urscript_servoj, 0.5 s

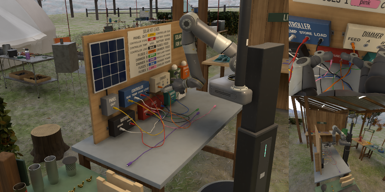R joints -35 47 -11 146 36 -101 128, 545 197 244, 89 34 -31, 37 -93 5, 20, tips 0 -23 158, 30 125 157, 0 21 160, -30 124 157. Torso joints 897. Base. Camera -923 1365 851, 78 -53 -33, -57 -82 -4
servoj([-0.6151, 0.8205, -0.1850, 2.5544, 0.6232, -1.7689, 2.2265])
rq_move(221)
set_thumb([0.000, -0.023, 0.158])
set_index([0.030, 0.125, 0.157])
set_middle([0.000, 0.021, 0.160])
set_ring([-0.030, 0.124, 0.157])
set_torso([0.897])
set_base([0.000, 0.000, 0.0000])

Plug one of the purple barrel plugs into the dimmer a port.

servoj([-0.7924, 0.8952, -0.0505, 2.5559, 0.8435, -1.9404, 2.1085])
set_index([0.030, 0.124, 0.158])
set_ring([-0.030, 0.125, 0.157])
set_base([0.000, 0.000, -0.0001])
